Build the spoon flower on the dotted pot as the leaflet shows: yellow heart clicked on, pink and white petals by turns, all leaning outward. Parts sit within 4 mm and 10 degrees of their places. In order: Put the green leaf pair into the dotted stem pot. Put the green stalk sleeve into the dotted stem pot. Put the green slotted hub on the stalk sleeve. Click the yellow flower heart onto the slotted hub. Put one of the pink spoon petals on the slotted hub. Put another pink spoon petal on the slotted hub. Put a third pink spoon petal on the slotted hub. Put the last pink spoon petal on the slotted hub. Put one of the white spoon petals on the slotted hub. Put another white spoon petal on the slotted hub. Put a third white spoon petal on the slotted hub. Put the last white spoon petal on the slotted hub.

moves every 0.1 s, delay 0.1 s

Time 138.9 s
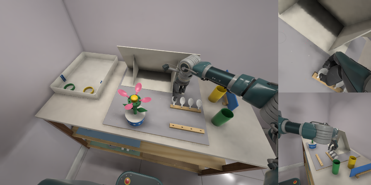C551 R552629344488583445518556581010t515529624i515564625m507544574r490540566l479539560e597560282

Rt500504500i501495500
Rt500504500i501495500
Ri501495500
Rt499504500i500495500
Rt499504500i500495500
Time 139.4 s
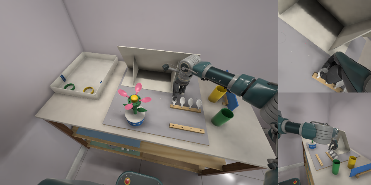C551 R552629344488583445518556581000t515536624i516555626m506544574r490540566l479539560e597560282

Rt500501500
Rt501504498i501494497m500500499r500500499l500500499
Rt502509497i502490496m500500497r500500497l500500497
hold
Rt501506498i501497498m500500497r500500497l501500497
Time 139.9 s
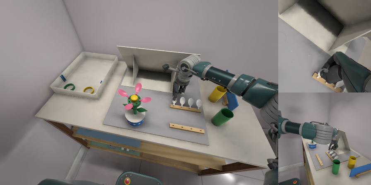C550 R552629344488583445518556581000t515537624i517552625m507544572r490540563l479539557e597560282

Ri500496498m500500497r500500497
Rm500500497l501501498
Rt501504499m500500497r500501497l500501498
hold
Rm500500497l500501498
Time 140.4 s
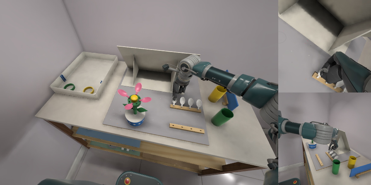C550 R552629344488583445518556581000t515537624i516554625m507544567r490541559l479540554e597560282

R499498500
R499490500
R498481499
R493471497499503499500t500506498i501494498r500501499
R487465494498508499500
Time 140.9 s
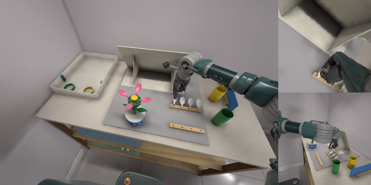C551 R551624344488583445518556581000t515537624i516553625m507544565r490541559l479541553e597558281

R478461489497514498500
R472461486496518497500
R467461484495520498500t501507498i501494498m500501499
R467461484494520498500t501508498i501493498m500501498r500501499l500500499
R468461484494520498500t501509497i501492497r500501498
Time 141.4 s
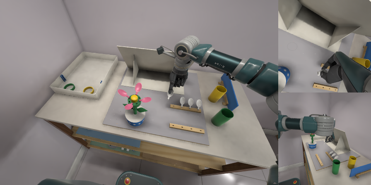C550 R537603338473579445543561567000t515537624i516553625m507545564r490542558l479541552e594548285

R467461484494521499500t502510497i502491497
R467461484494521499500m500500499l500501499
R467462484494521500500t502511497e486481508
R466463483494521500500e486480507
R466467482494522501500
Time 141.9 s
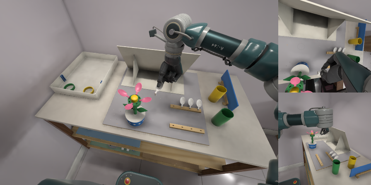C551 R520584330455575451564565541000t515538624i517553625m507545563r490543556l478542551e588538289

R468480483494521501500
R472495486495518501500
R481509491497511501500
R491515495499505501500
R498512498
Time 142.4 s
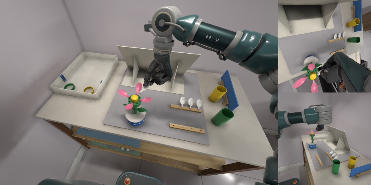C550 R508582325442571460570568520000t515538624i517553625m507545563r490543556l478542551e584537291

R499505499
hold
hold
hold
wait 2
R498503501493504500500
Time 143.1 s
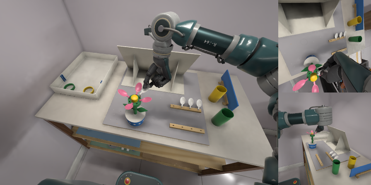C550 R508583325442571460570568520000t515538624i517553625m507545563r490543556l478542551e584538291

R498505503488508501500
R498506503490507501500
R499503501
R498502498
hold
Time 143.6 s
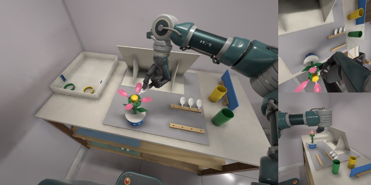C551 R508585326438565457570571506000t515538624i517553625m507545563r490543556l478542551e583540292

R498501499
hold
R499500500501500501500
R499500499504500502500
R500501497506500503500
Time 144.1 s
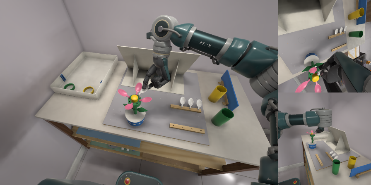C551 R508585326437565457570571507000t515538624i517553625m507545563r490543556l478542551e583541292

R501501495508500503500
R501501495508500503500t503510496
R500501495507500503500
R499501497504500502500
R499500498
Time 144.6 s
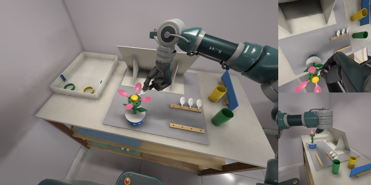C550 R508586325434567466566574516000t516538624i517553625m507545563r490543556l478542551e589542288

hold
R499500499
hold
hold
R499502499502498502500
R500504499504497503500
